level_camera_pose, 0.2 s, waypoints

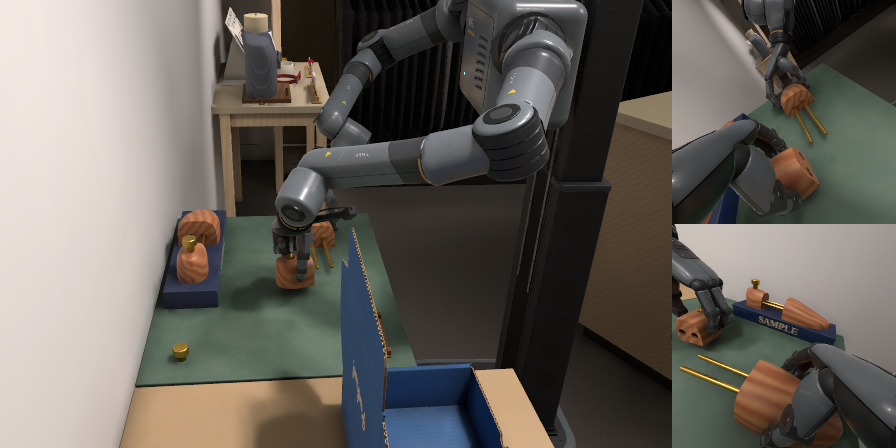R -36 674 1294, 8 91 -42, -99 1 -17, 76, tips 17 1 124, 28 93 125, 6 94 125, -17 93 121. L -62 649 1078, 0 100 -1, 29 -1 -96, 48, tips 16 -15 123, 27 -79 125, 6 -80 124, -13 -42 57. Base. Camera 703, 1 46 89, 100 -2 0
R491668573508591458401501483076t500500500i500500500m500500500r500500500 L484662519500600499529499404048t500500500i500500500m500500500r500500500 B500500500

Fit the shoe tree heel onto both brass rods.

R491669574508591458401501483061t502535497i500481500m500489499r499495500 L487662520500600499555499416033t503468492i499517497m500518495r500501500
